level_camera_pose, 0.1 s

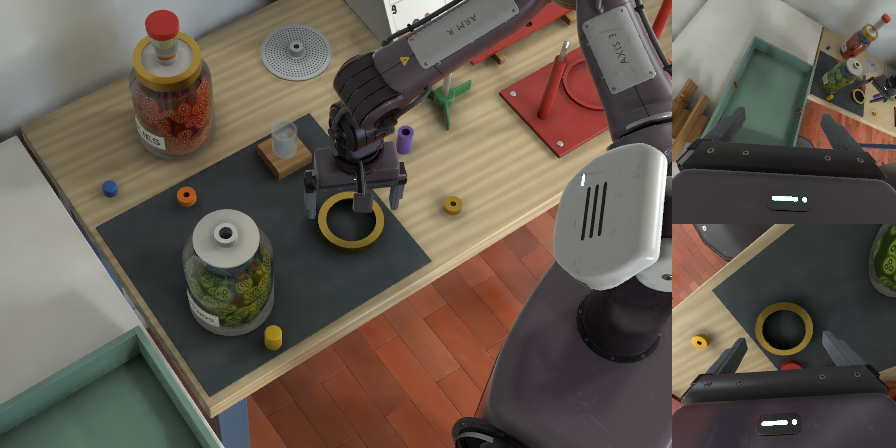R 76 1371 846, 0 100 0, -99 0 -15, 110. L -104 1080 237, -36 73 58, 65 -25 72, 110. Base. Camera 1433, 3 86 51, 100 -4 0
R519843461500600500401500485110 L474770309464573558565475572110 B500500500

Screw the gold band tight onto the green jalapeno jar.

R519844461500600500401500485110
